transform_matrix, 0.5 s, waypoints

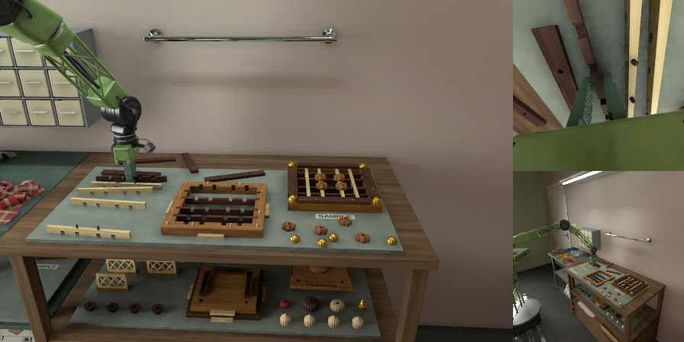R 1035 161 10, 0 0 -100, -77 -64 0, 19. Base. Camera 352 -943 625, 69 59 -42, 64 -76 -1
matrix: 0.637 -0.771 0.001 1.035 -0.771 -0.637 -0.003 0.161 0.003 0.001 -1.000 0.010; gripper: 0.019
base: 0.000 0.000 0.000

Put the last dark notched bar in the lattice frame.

matrix: 0.637 -0.770 0.002 1.035 -0.770 -0.637 -0.003 0.162 0.003 0.001 -1.000 0.010; gripper: 0.000
